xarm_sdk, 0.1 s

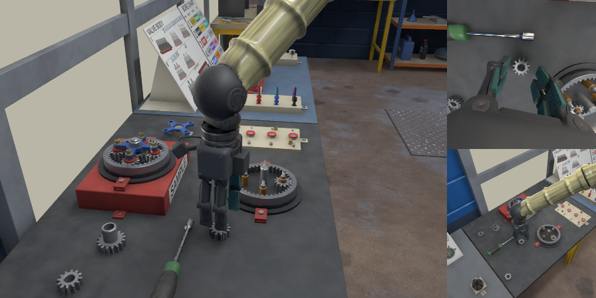R 677 -80 61, 0 0 -100, -2 -100 0, 52. Base. Camera 456 475 509, 32 -82 -47, -93 -36 0
arm.set_servo_cartesian([677.0, -79.6, 60.5, 179.8, -0.1, -1.4])
arm.set_gripper_position(391)
base.move(0.0, 0.0, 0.0)

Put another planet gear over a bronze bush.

arm.set_servo_cartesian([677.8, -79.8, 54.3, 180.2, -0.4, -1.5])
